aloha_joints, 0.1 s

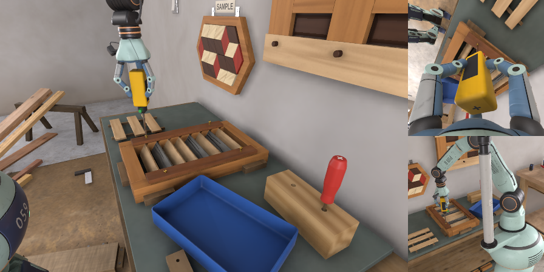R joints -32 23 108 -8 46 33, 394 234 995, 1 -4 -100, 100 7 1, 41, tips 0 -27 146, 22 14 145, -27 17 146. Torso joints 303. Base. Camera 268 -468 1207, 39 79 -47, 90 -44 0
[-0.556, 0.395, 1.884, -0.136, 0.797, 0.579, 0.29, 0.000, -0.027, 0.146, 0.022, 0.014, 0.145, -0.027, 0.017, 0.146, 0.303, 0.000, 0.000, 0.000]

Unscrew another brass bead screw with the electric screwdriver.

[-0.555, 0.406, 1.886, -0.137, 0.786, 0.578, 0.18, 0.000, 0.001, 0.133, -0.006, -0.004, 0.127, 0.008, -0.005, 0.125, 0.303, 0.000, 0.000, 0.000]
